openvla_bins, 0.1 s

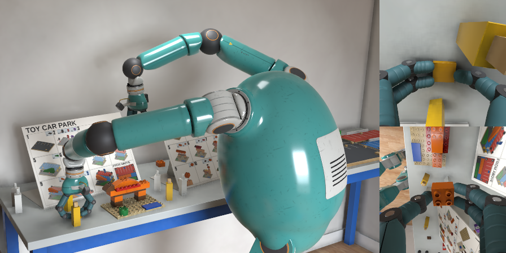R -176 21 1749, 8 94 34, -68 -19 71, 28, tips 0 -22 146, 12 23 147, -12 23 147. L -382 303 1639, -3 97 25, -77 14 -62, 25, tips 0 23 130, 12 -19 130, -12 -19 130. Base. Camera 714, 3 -97 -25

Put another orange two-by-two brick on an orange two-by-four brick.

129 147 130 128 132 130 26 128 128 128 128 128 128 128 128 128 128 128 128 128 128 128 21 128 128 128 128 128 128 128 128 128 128 128 128
